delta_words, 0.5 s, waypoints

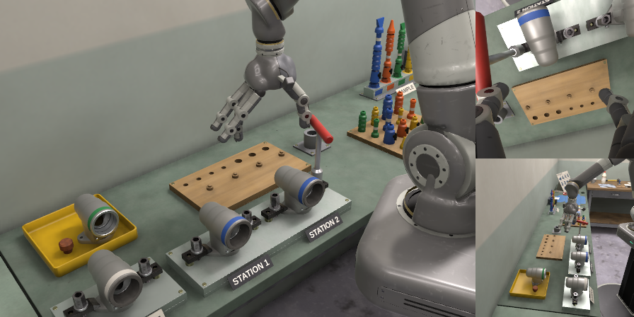R 53 534 1057, 0 100 0, -95 0 -31, 140, tips 0 -83 176, 30 124 157, 0 80 178, -30 124 157. Camera 1567, -2 50 86, 100 5 0

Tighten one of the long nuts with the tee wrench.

R right 70 near 5 ccw 23 open 1t500500500i500500500m500500500r500500500
